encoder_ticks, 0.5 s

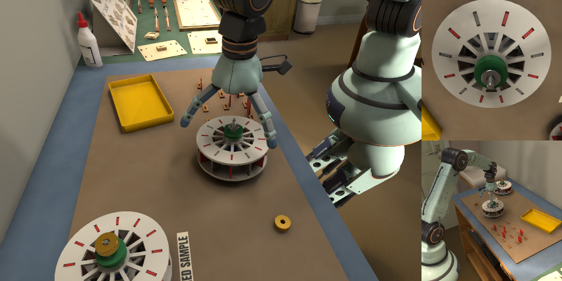R joints -39 29 88 -6 58 -29, 413 337 134, -1 -1 -100, 32 95 -1, 142, tips 0 -102 133, 87 50 135, -89 52 133. Torso joints 282. Base. Camera 444 801 487, 3 -75 -66, -100 -4 0
1602,2376,3054,1980,2706,1717,142,0,-102,133,87,50,135,-89,52,133,282,0,0,2048

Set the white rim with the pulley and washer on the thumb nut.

1606,2417,3080,1975,2638,1723,142,0,-97,136,80,47,140,-81,47,139,282,0,0,2048
